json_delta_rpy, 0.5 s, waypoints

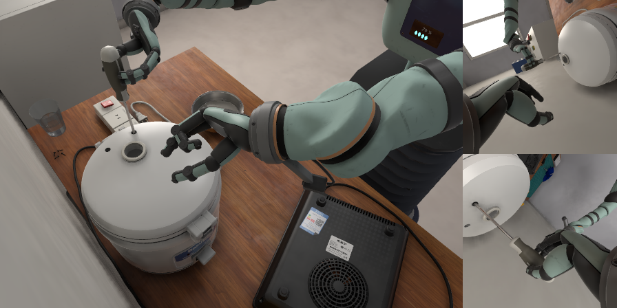R 681 -276 393, 97 25 -8, -25 97 -5, 23, tips 13 20 105, 20 56 106, 5 56 105. L 724 -47 426, 85 -25 -47, 28 96 0, 15, tips 13 -20 104, 13 -59 105, 5 -37 62. Camera 834 185 778, -39 -45 -80, -76 65 1

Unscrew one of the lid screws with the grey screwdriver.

{"right": {"position": {"x": 0.4, "y": -0.6, "z": 7.1}, "rotation": {"roll": 0.1, "pitch": 0.0, "yaw": -0.1}, "grip": 0.11, "thumb": {"thumb_x": 3.8, "thumb_y": 16.4, "thumb_z": -4.2}, "index": {"index_x": -0.9, "index_y": -7.3, "index_z": -1.8}, "middle": {"middle_x": -0.2, "middle_y": -6.0, "middle_z": -2.0}}, "left": {"thumb": {"thumb_x": 0.1, "thumb_y": 0.0, "thumb_z": 0.0}, "index": {"index_x": -0.2, "index_y": -0.2, "index_z": 0.0}, "middle": {"middle_x": -0.1, "middle_y": 0.0, "middle_z": 0.3}}}
